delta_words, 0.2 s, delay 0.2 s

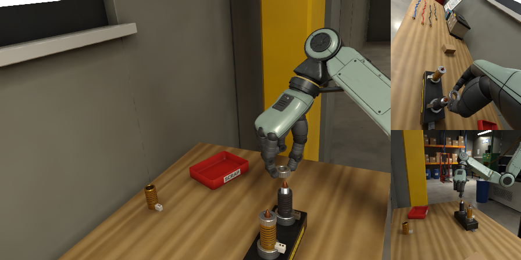R 148 370 606, 0 100 1, -91 0 -40, 15, tips 19 33 149, 21 79 150, 8 54 76, -13 51 68. Base. Camera 553, -5 39 92, 99 11 0

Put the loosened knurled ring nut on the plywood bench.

R left 69 down 34 away 38 cw 4 close 14t501518495i503482495m500500500r500500500
